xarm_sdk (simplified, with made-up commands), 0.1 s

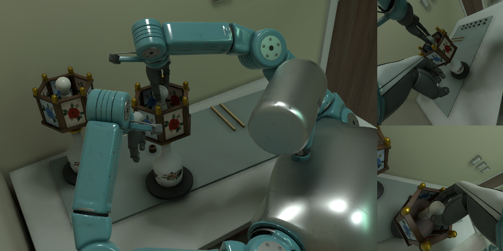R 561 -53 349, -1 2 -100, 36 -93 -2, 35, tips 14 22 124, 24 72 126, 7 72 125. L 499 140 312, 0 0 -100, -50 87 0, 24, tips 15 -27 124, 24 -66 125, 6 -66 125. Base. Camera 2 682 927, 43 -67 -60, -86 -51 -5
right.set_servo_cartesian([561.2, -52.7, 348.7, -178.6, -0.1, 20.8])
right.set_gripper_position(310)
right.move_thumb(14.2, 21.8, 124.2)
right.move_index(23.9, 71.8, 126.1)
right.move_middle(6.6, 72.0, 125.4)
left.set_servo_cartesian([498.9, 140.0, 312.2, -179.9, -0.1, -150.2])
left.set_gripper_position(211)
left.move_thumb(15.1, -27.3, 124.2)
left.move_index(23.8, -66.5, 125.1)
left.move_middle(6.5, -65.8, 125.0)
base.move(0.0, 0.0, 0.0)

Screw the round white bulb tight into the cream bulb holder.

right.set_servo_cartesian([560.9, -51.8, 349.2, -178.8, -0.2, 20.9])
right.set_gripper_position(177)
right.move_thumb(16.9, 31.2, 122.8)
right.move_index(23.1, 64.6, 124.5)
right.move_middle(6.6, 67.6, 124.1)
left.set_servo_cartesian([498.8, 139.9, 312.3, -179.9, -0.1, -150.2])
left.move_thumb(14.9, -26.9, 124.1)
left.move_middle(6.4, -66.5, 125.0)
base.move(0.0, -0.1, 0.0)
